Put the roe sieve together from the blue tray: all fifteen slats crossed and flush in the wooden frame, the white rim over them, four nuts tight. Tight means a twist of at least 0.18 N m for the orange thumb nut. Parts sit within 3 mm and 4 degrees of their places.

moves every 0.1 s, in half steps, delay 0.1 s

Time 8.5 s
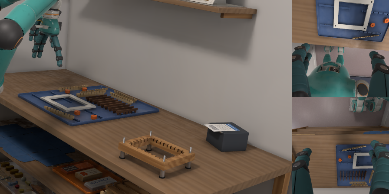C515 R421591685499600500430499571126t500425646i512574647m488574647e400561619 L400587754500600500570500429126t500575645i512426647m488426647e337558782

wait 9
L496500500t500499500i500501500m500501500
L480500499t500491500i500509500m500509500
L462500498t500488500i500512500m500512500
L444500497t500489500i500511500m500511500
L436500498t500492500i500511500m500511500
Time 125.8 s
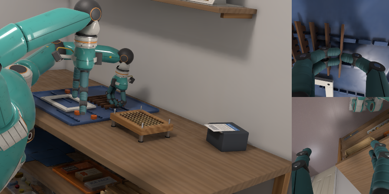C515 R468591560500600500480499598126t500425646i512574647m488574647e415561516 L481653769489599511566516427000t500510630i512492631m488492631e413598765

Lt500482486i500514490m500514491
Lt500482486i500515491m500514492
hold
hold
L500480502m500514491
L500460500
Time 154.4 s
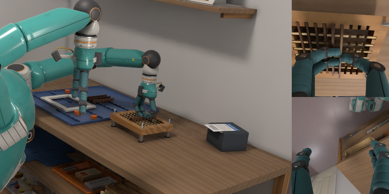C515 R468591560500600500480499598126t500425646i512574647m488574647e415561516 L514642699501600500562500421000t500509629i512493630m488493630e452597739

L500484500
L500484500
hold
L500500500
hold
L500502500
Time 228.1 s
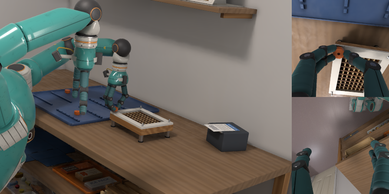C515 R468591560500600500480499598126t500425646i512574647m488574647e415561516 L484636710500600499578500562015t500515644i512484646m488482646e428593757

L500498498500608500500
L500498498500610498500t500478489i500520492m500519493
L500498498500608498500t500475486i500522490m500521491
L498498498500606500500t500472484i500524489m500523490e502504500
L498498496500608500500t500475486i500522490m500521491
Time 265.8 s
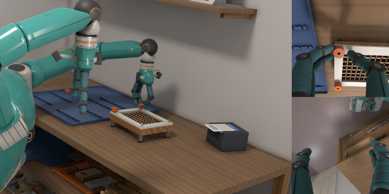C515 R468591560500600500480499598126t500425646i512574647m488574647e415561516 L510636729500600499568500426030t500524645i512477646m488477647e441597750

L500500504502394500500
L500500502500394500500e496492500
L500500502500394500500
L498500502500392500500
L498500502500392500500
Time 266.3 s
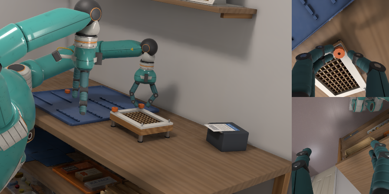C515 R468591560500600500480499598126t500425646i512574647m488574647e415561516 L511636730500600500598500518030t500524645i512477646m488477647e441595750

L498500502500394500500
L498500502500394500500e496488500
L496500502500394500500
L496500500502394500500
L498502500500392500500t500497500i500503500m500504500
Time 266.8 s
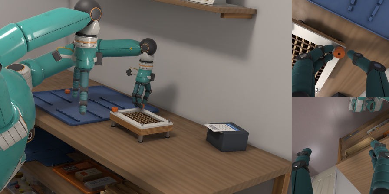C515 R468591560500600500480499598126t500425646i512574647m488574647e415561516 L510636730500600500538500593030t500524645i512477646m488477647e439594750

L498500500500394500500t500496500i500504500m500505500
L498498498500402500500i500504500m500505500
L498500498500440500500t500496500i500504500m500505500
Lt500496500i500504500m500505500
Li500504501m500501500
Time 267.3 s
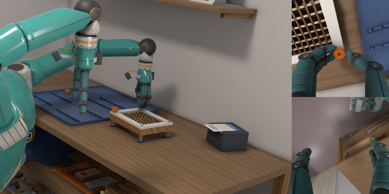C515 R468591560500600500480499598126t500425646i512574647m488574647e415561516 L509636730500600500463500593021t500519645i512482646m488481647e439593750

Lt500501500i500504500
Lt500495498i500504498m500506498
Lt500482492i500513494m500517494
L500500502500508500500t500476489i500517492m500521491
L502498502500546500500t500478490m500520492
L502498502500584500500
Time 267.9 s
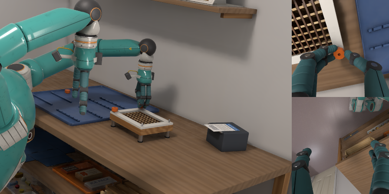C515 R468591560500600500480499598126t500425646i512574647m488574647e415561516 L509636730500600500465500594015t500516644i512485646m488482647e439593751

L502498500500604500500e504500498
L502498500500606500500t500478489i500516493m500522491
L504498500500606500500t500475487i500518492m500524489
L504500498500606500500t500472485i500520491m500527488
L504498496500606500500t500475487i500517493m500524490
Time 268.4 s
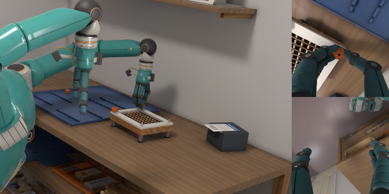C515 R468591560500600500480499598126t500425646i512574647m488574647e415561516 L510636731500600500553500585014t500516644i512487645m488482647e440594750

L502498496500608500500t500472484i500519491m500526488
L502498494500608500500t500471483m500527487e502498498
L500498494500608500500i500520490
L500498494500606500500
L500500494500608500500
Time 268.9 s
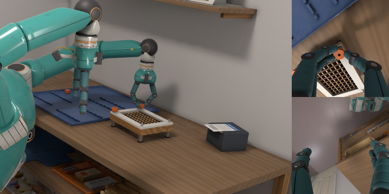C515 R468591560500600500480499598126t500425646i512574647m488574647e415561516 L511636730500600500600500501014t500516644i512487645m488482646e441595750

L500498494498608500500
L498498494498606500500
L498498494500608500500
L498498496500608500500e498498500
L498498496500606500500
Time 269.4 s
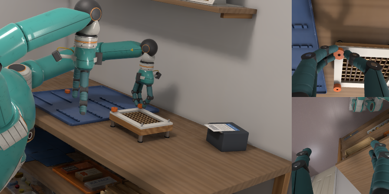C515 R468591560500600500480499598126t500425646i512574647m488574647e415561516 L510636729499600500554500416013t500515644i512487645m488482646e441597750

L498498498498606500500
L496498498498608500500
L496498500500606500500
L496498502500606500500t500474486i500517492m500526488
L498498502498606500500t500475487m500525489
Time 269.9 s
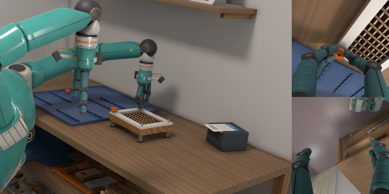C515 R468591560500600500480499598126t500425646i512574647m488574647e415561516 L510636729500600500457500409013t500516644i512487645m488482646e441598750

L498498504498608500500t500478490i500513494m500522491e496498502
L498498504500608500500t500482492i500511495m500518493
L498498504500606500500t500494497i500504498m500506498
L498498504498598500500t500500499i500499500m500499500
L500500502500560500500t500501500i500498500m500498500
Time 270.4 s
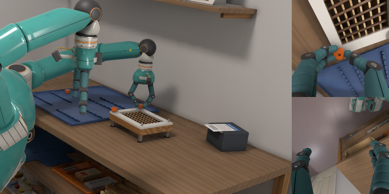C515 R468591560500600501480499598126t500425646i512574647m488574647e415561516 L509636729500600500401500488015t500517645i512487645m488482647e441599751

L500500502500510500500t500502500i500498500m500497500
L500500500500456500500t500503500i500497500m500496500
L500500498500412500500
L502500498500394500500t500501500i500497500e500492498
L502500498500392500500
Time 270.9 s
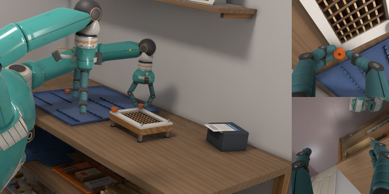C515 R468591560500600500480499598126t500425646i512574647m488574647e415561516 L509636729500600500402500481023t500521645i512483646m488478647e441599751

L502500498500394500500i500497500
L504500498500392500500t500502501i500497501
L504500500500392500500
L502500500500392500500i500498501
L502500500500392500500t500501500e500492498
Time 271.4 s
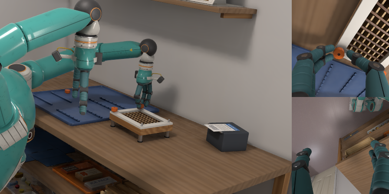C515 R468591560500600500480499598126t500425646i512574647m488574647e415561516 L510636729500600500465500406027t500522645i512479646m488477647e441598750

L502500500500392500500t500501500i500499500
L502500502500390500500i500499500
L502500502502392500500
L502500502502392500500
L500500502500392500500e500488498
